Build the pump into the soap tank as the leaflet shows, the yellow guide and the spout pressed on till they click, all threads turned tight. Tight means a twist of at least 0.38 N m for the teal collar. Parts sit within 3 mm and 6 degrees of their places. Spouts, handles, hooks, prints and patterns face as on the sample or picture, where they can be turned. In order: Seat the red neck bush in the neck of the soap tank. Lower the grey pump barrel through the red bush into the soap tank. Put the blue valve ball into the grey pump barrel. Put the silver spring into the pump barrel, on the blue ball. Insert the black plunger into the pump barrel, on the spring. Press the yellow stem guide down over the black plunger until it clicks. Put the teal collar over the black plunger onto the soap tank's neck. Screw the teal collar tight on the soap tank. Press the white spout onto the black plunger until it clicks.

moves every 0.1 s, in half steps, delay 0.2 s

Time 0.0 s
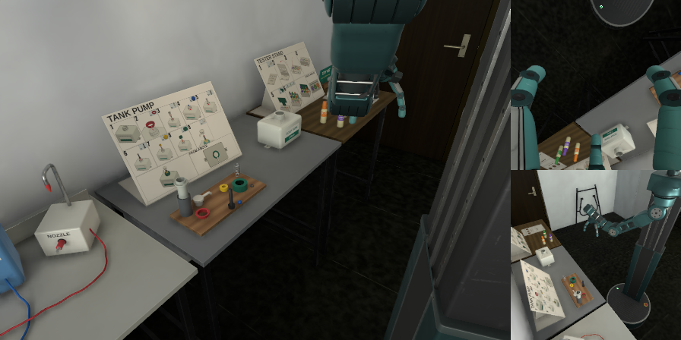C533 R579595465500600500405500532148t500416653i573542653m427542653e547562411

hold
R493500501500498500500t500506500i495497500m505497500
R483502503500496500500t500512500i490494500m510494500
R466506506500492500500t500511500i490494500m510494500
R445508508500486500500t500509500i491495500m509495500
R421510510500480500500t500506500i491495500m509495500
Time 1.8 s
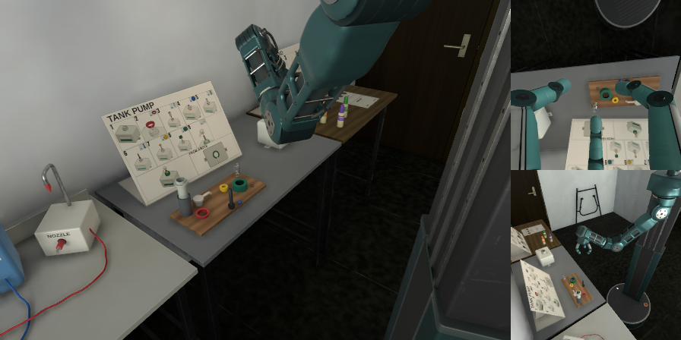C533 R509604462500600500405500469066t500454653i534520653m466520653e513572400

R404512455500472500500t500510497i485491495m515491495
R407512450500470500500t500504500i499499500m501499500
R408514443499470502500t500507499i493496498m507496498
R412512439499470502500t500500501i506504502m494504502
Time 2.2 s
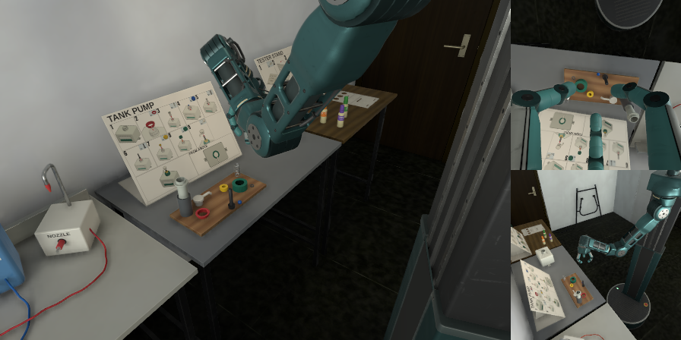C533 R488606452501600500414501449044t500464651i524514651m476514651e505575392

R416512434499470502500
R421512430500470500500
R424512424500470500500
R428512420499470502500
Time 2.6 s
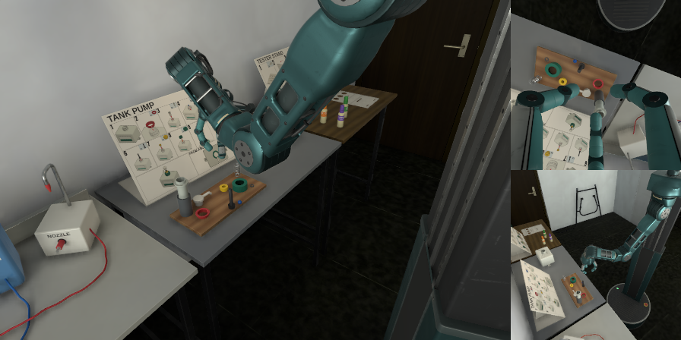C533 R469609438500600500428500431052t500464652i529517652m471517652e499577382

R433510418499468502500
R438510414499468502500
R444512410499468502500
R450512406500468500500
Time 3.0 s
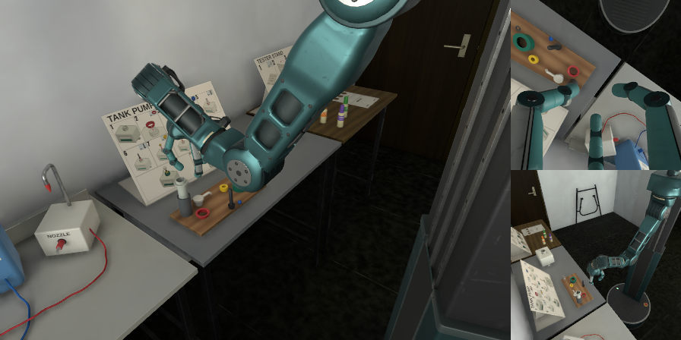C533 R454611420500600500446500416053t500464652i530517652m470517652e496580372

R454510404498468499500
R459510402497468501500
R467510399499468502500
R473510397500466500500
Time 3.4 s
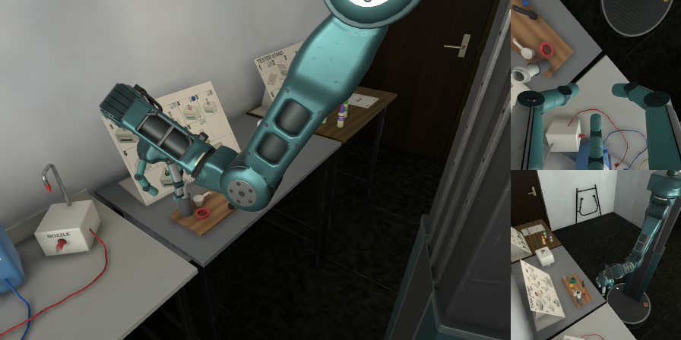C533 R444614399500600500468500405053t500464652i530517652m470517652e496582362

R478510395498466499500
R485510395497466501500
R492510394499466502500
R499508393500466500500
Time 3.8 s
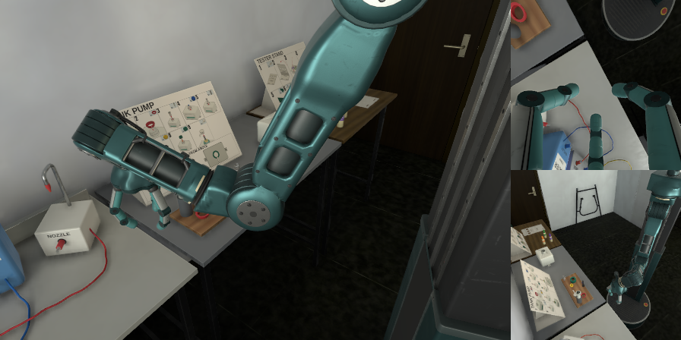C533 R439616379500600500490500401053t500464652i530517652m470517652e497584355

R508508393498464499500
R514508395498464499500
R520510396497464501500
R526508397497462501500
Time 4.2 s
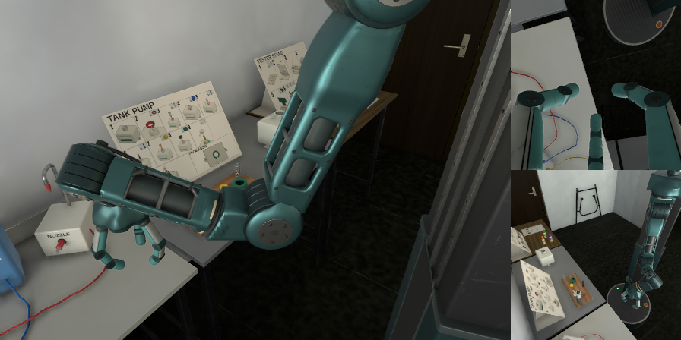C533 R440618355500600501517500401053t500464652i530517652m470517652e502586346

R533508401498462499500
R541508404498464499500
R545508408498464499500
R550506416500464500500
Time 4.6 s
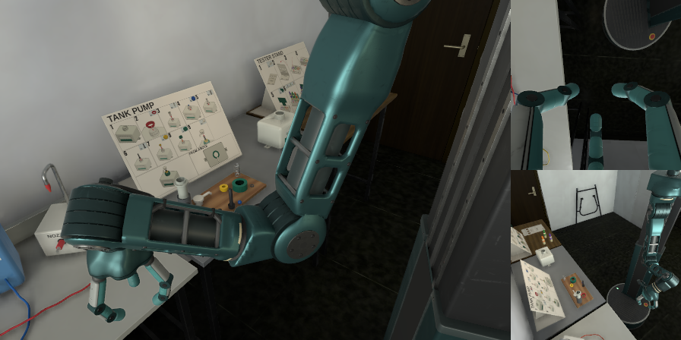C533 R447620330500600500547500412053t500464652i530517652m470517652e511588340

R555506420500462500500
R559506425498462499500
R564504429498464499500
R568504435498464499500
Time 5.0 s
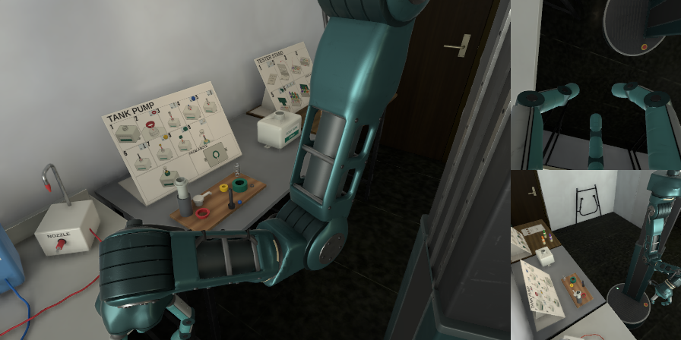C533 R459621312500600501570501428053t500464652i530517652m470517652e518589338

R571504441498462499500
R574504449498462499500
R574504454498464499500
R569504460499468497500
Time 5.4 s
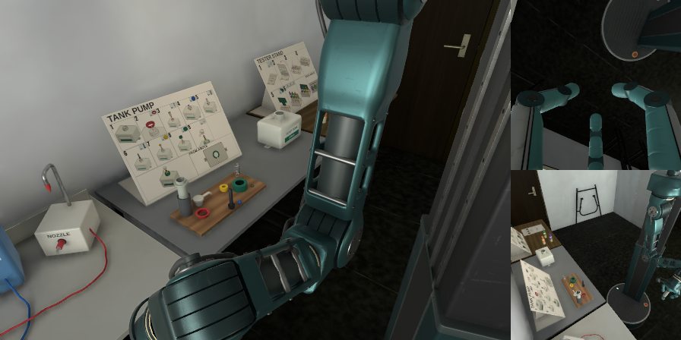C533 R473622301499600501585501448053t500464652i530517652m470517652e523590340

R559502467499472497500
R545502477498478499500
R528500485498486499500
R514500494
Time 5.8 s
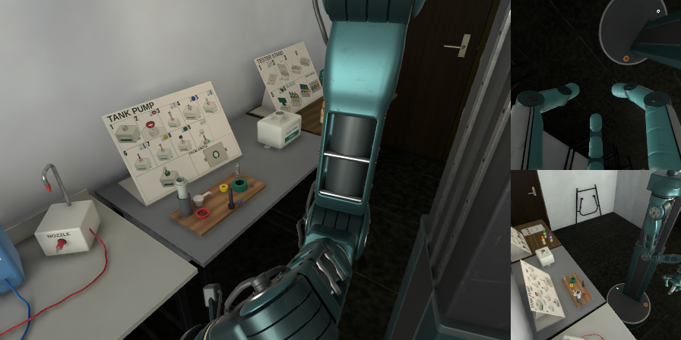C533 R488623292499600500595501470053t500464652i530517652m470517652e528590343

R505500498501498498500
hold
hold
hold
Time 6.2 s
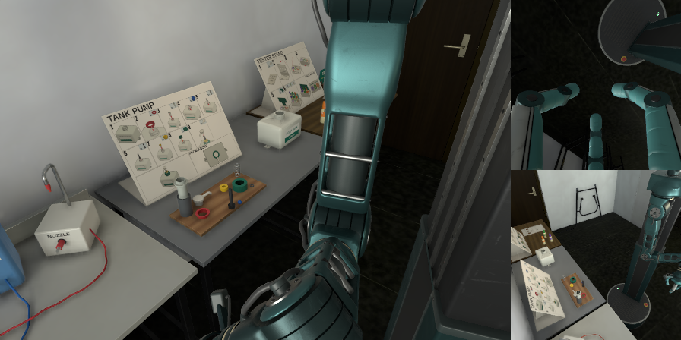C533 R490623291500600500596500473053t500464652i530517652m470517652e529590343

B500500498
B500500493
B500500485
B500500477
B500500470
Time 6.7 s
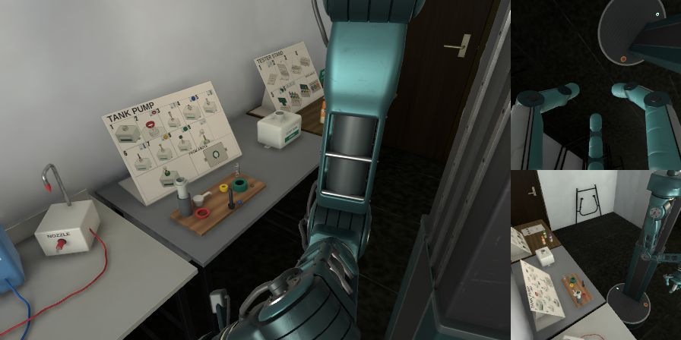C533 R489623292500600500596500472053t500464652i530517652m470517652e529590343

R499500502 B500500463
B500500457
B500500451
B500500445
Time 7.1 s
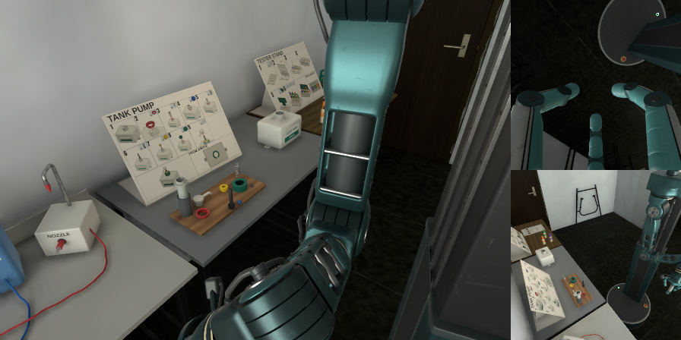C533 R484623298500600500593500463053t500464652i530517652m470517652e529590346

B500500439
B500500434
B500500430
R500500502 B500500427
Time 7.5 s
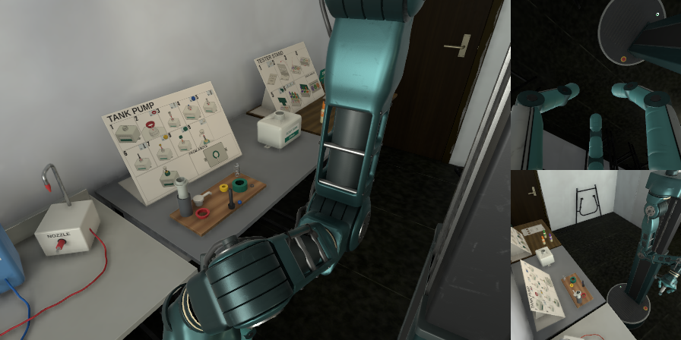C533 R478623310500600500585500447053t500464652i530517652m470517652e530590349

B500500423
B500500420
B500500418
B500500417
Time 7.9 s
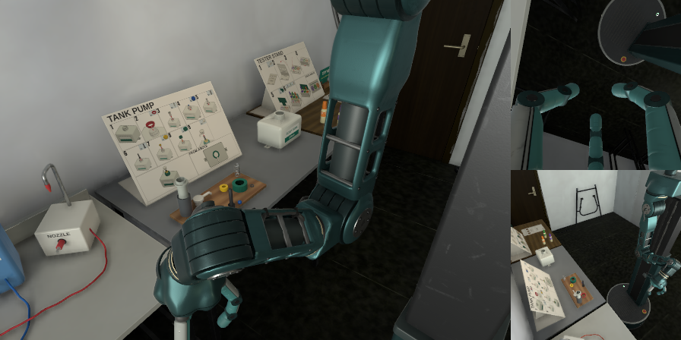C533 R472623328500600500571500429053t500464652i530517652m470517652e532590354

B500500416
B500500416
B500500417
B500500419
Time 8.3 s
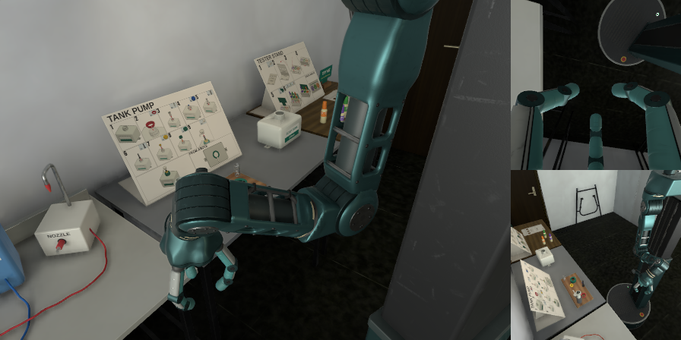C533 R471623348500600500551500414053t500464652i530517652m470517652e535590358

B500500420
B500500423
B500500426
B500500430
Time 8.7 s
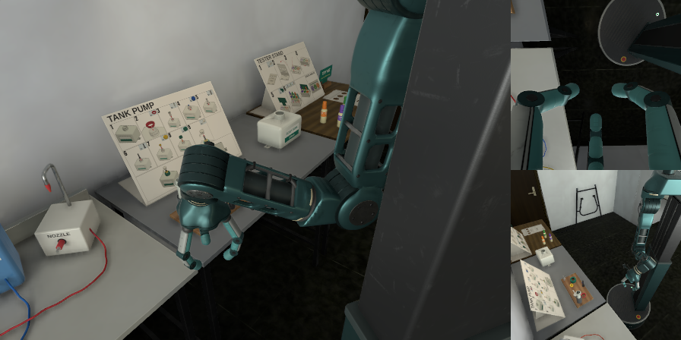C533 R474623367500600500528500404053t500464652i530517652m470517652e539590361

B500500435
B500500440
B500500445
B500500451
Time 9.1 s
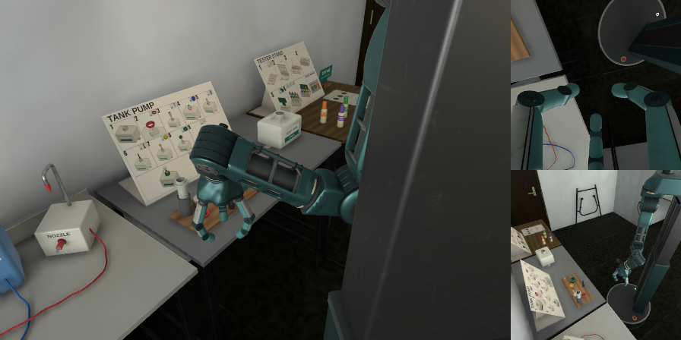C533 R481623382500600500508500400053t500464652i530517652m470517652e543590363

R499500499 B500500458
B500500464
B500500471
B500500478
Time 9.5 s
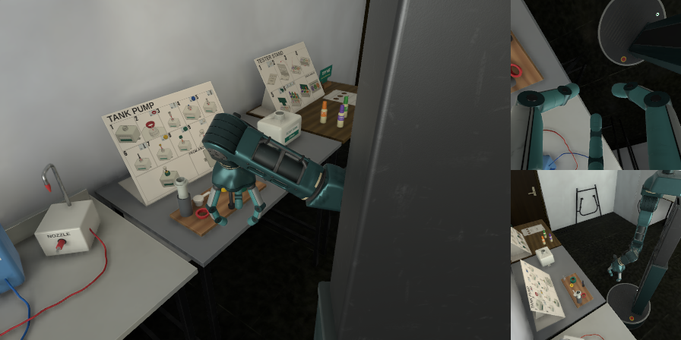C533 R487623391500600500494500400053t500464652i530517652m470517652e546590364

B500500485
B500500492
hold
hold
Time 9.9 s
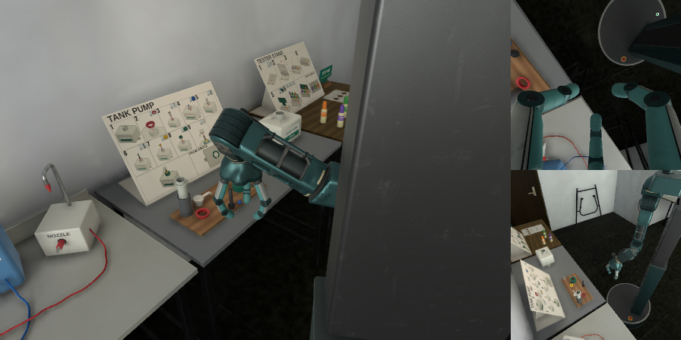C533 R490623395500600500487500401053t500464652i530517652m470517652e547590364

hold
B503500501
B510500505
B519500510
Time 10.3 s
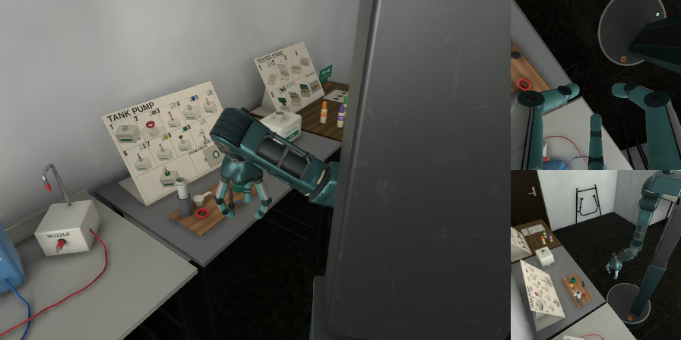C533 R490623395500600500487500401053t500464652i530517652m470517652e547590365

B529500516
B538501520
B547501524
B554501526
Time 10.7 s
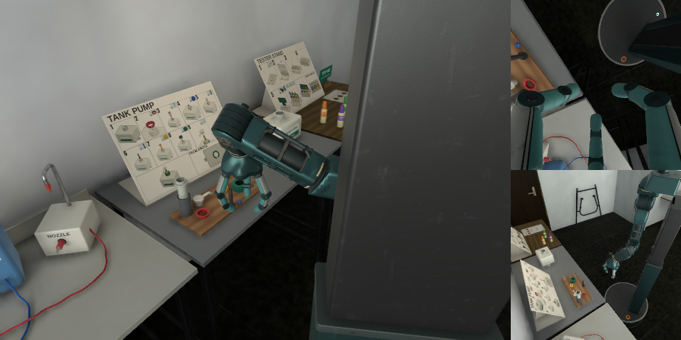C533 R490622404500600500492500400053t500464652i530517652m470517652e548590376

B559502529
B563502533
B566502533
B568502534
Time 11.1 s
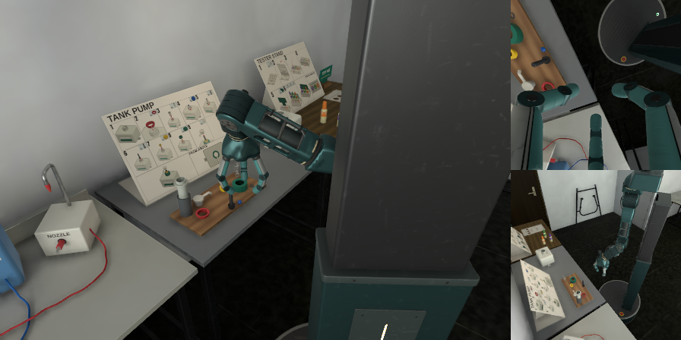C533 R488623424500600500501500400053t500464652i530517652m470517652e548590401

B568502535
B567502534
R499500499 B564502532
B560502530
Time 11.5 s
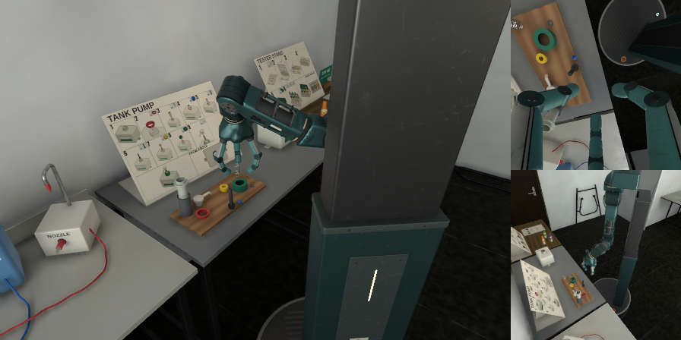C533 R484623444500600500510500400053t500464652i530517652m470517652e547590422

B555502527
B548501524
B540501519
B532501516
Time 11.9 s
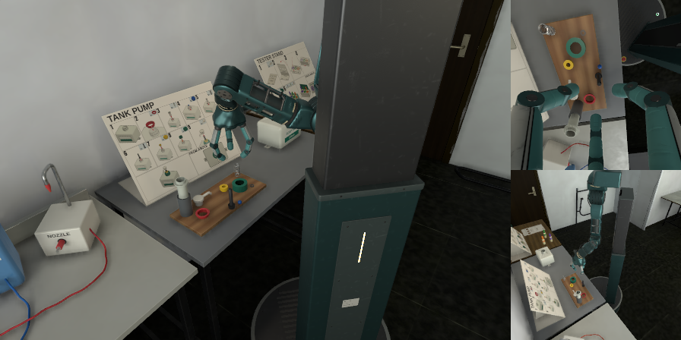C533 R478623465501600500519500402053t500464652i530517652m470517652e542590453

B523501511
B513501506
hold
hold
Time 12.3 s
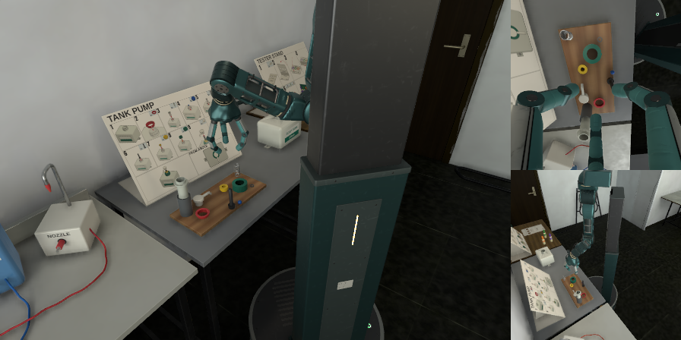C533 R475623473501600500523500403053t500464652i530517652m470517652e540590463

R499504488501502502500t500499500i502501500m499501500 B500500500
R496514483501506502500
R488528476500510503500
R482538464500516503500
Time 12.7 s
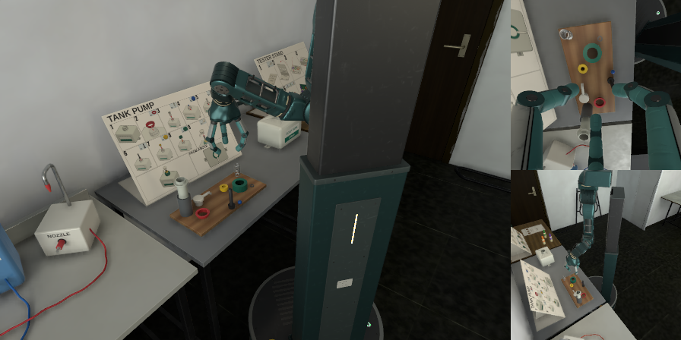C533 R475623471500600500522500402054t500464652i531518652m470518652e540590463

R475550447499520506500
R467560435500524507500
R461566434501526509500
R459566438500528507500
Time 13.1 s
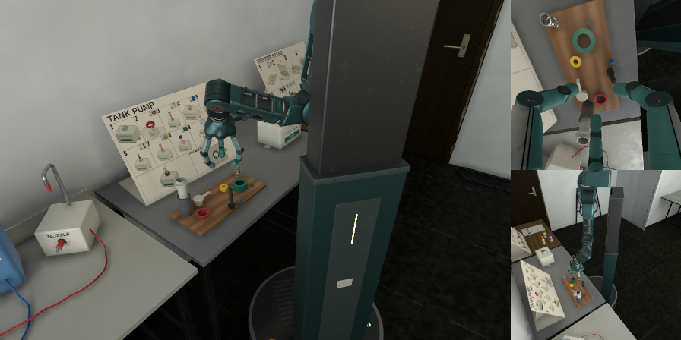C533 R470635460496600501507501400056t500464652i532518652m469518652e535590461

R456566448500526507500
R456564458500522507500
R467560470499516506500
R479554480500510503500
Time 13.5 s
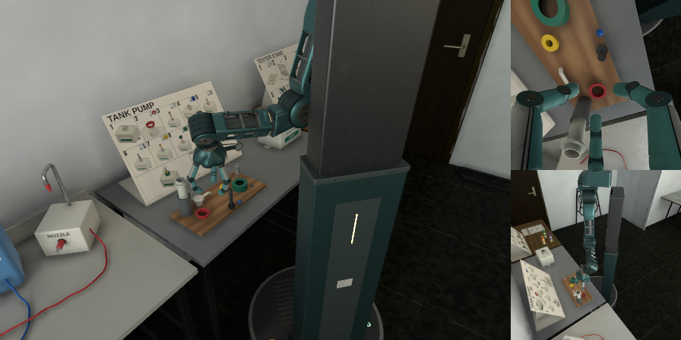C533 R460649448491600503488502401056t500464652i532518652m469518652e524587454

R491542491
R498526497498502501500
R500512500
hold
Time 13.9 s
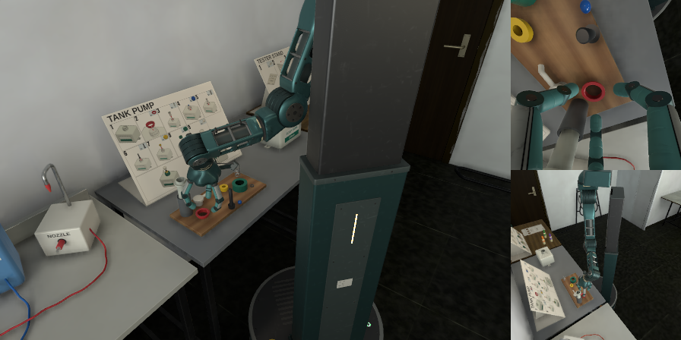C533 R457658445491599504483502401056t500464652i532518652m469518652e519585452

hold
R495506503
R491516504
R488522504
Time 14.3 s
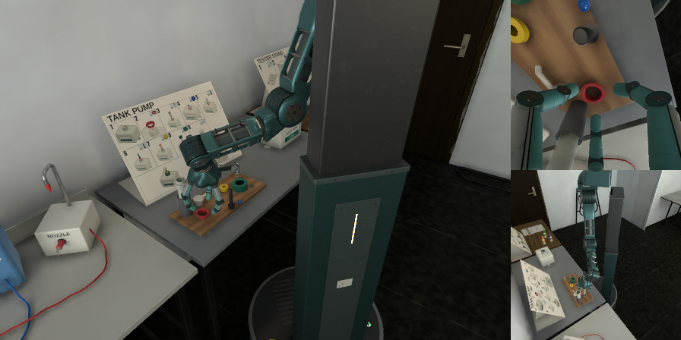C533 R457660446490599503483501402056t500464652i532518652m469518652e518585452

R491526504
R494526502
R498520501
R500510500
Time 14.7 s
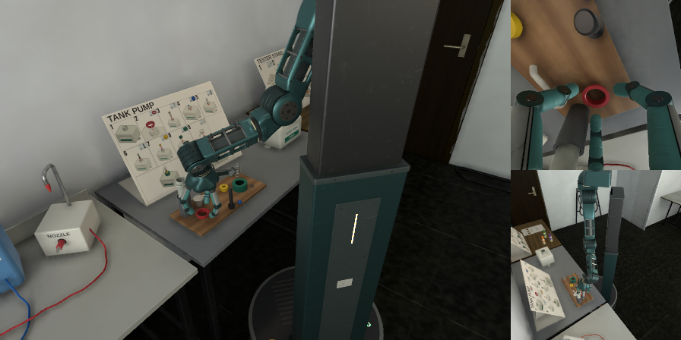C533 R455665446490599503483501402056t500464652i532518652m469518652e514583451

hold
hold
Rt500502500i498499500m502499500
Rt500508500i493496500m507496500
Rt500503500i498499500m501499500
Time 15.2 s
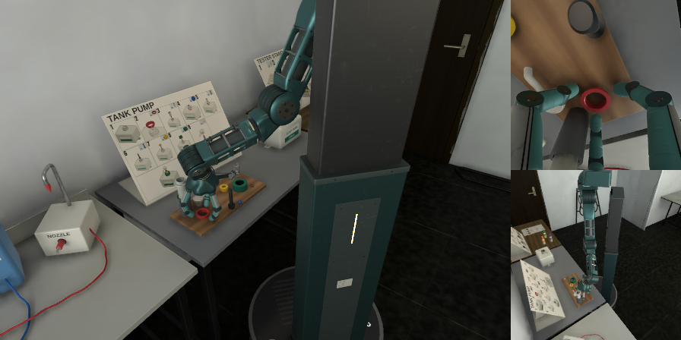C533 R455666446490599503483501402055t500464652i532518652m469518652e513583450

Rt500504499i494497498m506497498
Rt500502500i498499500m502499500
Rt500504500i496498500m504498500
hold
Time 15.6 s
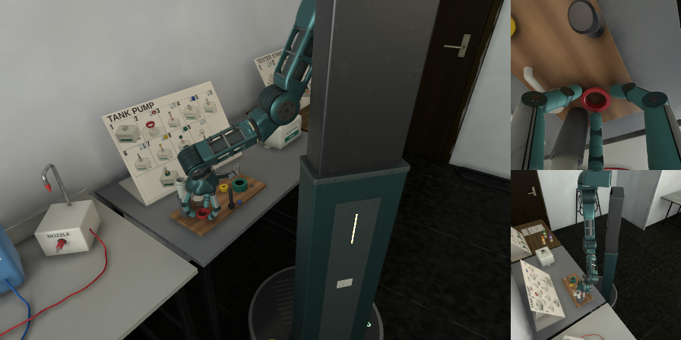C533 R455666446490599503483501402043t500470652i526515652m474515652e513583450

Rt500504500i496498500m503498500
Rt500502499i497498499m503498499
Rt500505498i493496497m507496497
Rt500507497i489494495m511494495
Rm510494496
Ri491495497m508495498
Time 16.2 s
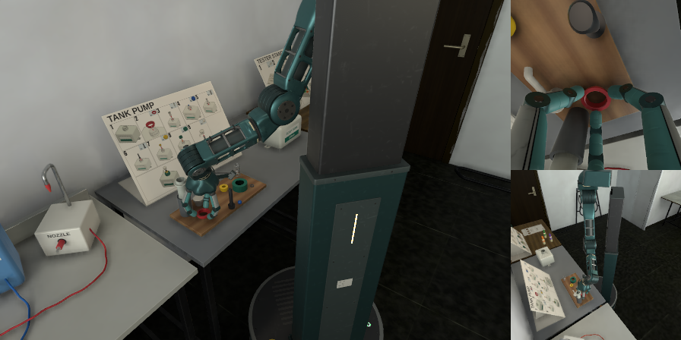C533 R455666446490599503483501402038t500473652i524514652m477514652e513583450

Rt500507498i490494497m507496498
hold
Ri490494496
R506504498
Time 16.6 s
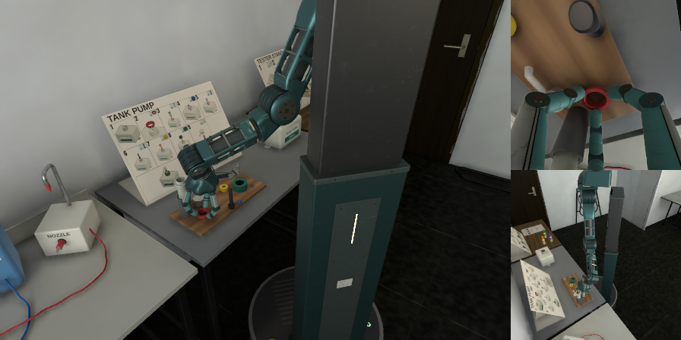C533 R454666446490599503483501402035t500474651i523513652m479512651e513583450

R510504498
R517504496
R521504495
R520504498
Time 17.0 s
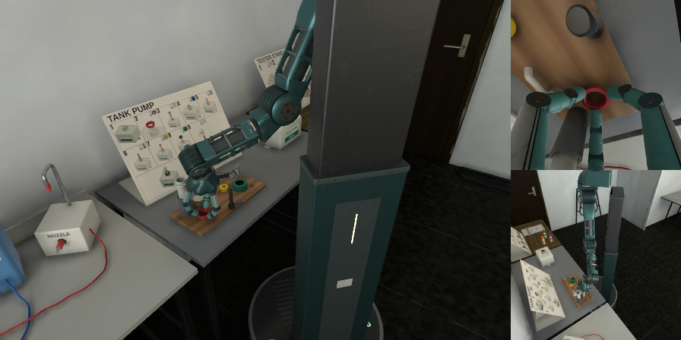C533 R455666446489599503483501402034t500474651i523513652m478512651e515584451

R516504499
R510504498
hold
Rm508495496
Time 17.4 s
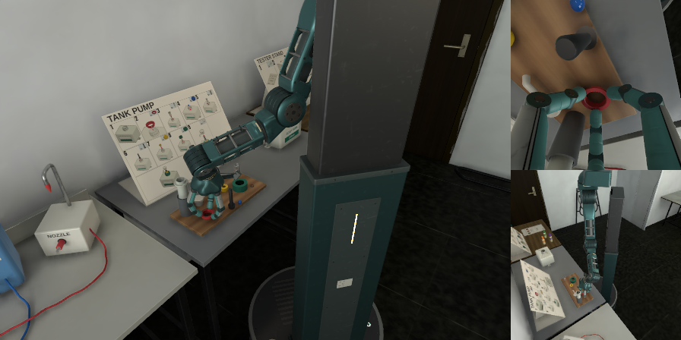C533 R459666445489599503483501402034t500475651i523513652m478512651e518585451

hold
Ri493496497
R501504502498498497500t500498501i496498499m504498498
R501502502498498494500t500492502i504502501m497502500
R500498503498498490500t500487502i509505501m492505501
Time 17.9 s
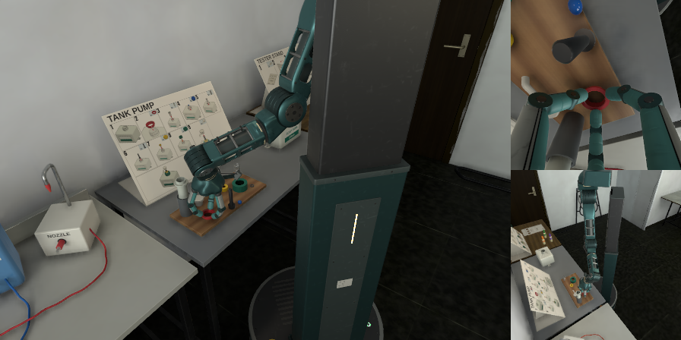C533 R459666445490599503483501401031t500478650i521512651m478513651e518585451

R496494505495496486500t500487502i510506501m491505501
R495494503496496488500t500490502i507504501
R496496501497498492500t500497501
R500498500
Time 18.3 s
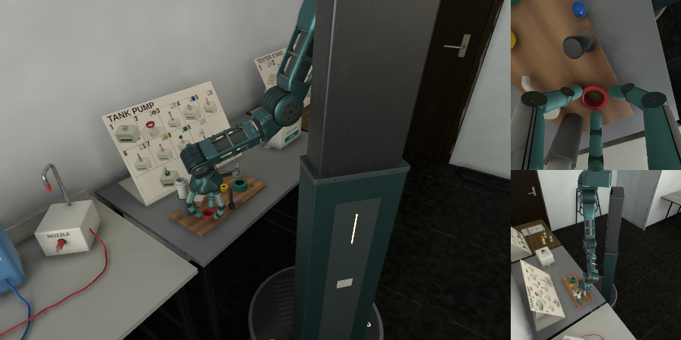C533 R458665446498600500486500401051t500466652i529517652m471517652e514583451

hold
R502504499t500501500
R500510500
R500514500
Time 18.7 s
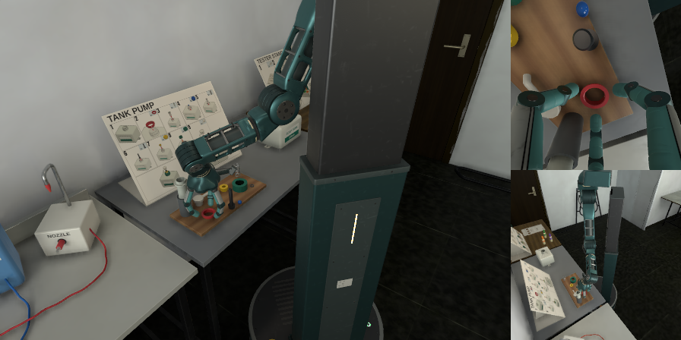C533 R458665446500600500486500401054t500464653i531518652m469518652e513583451

R500512500
R500506500
R500502500
hold
